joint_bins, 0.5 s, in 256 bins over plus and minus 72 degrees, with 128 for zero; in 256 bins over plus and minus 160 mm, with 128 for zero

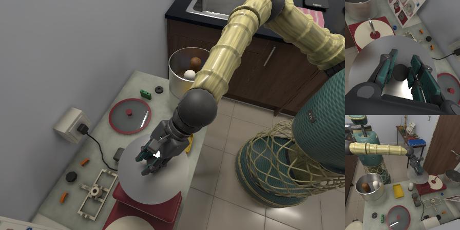R joints 119 0 74 73 98 55 42, 866 317 302, 51 33 -79, 55 -84 0, 32. Torso joints 453. Camera 784 465 805, 4 -53 -85, -100 -9 0

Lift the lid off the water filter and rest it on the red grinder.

116 111 128 105 128 124 116 2 128
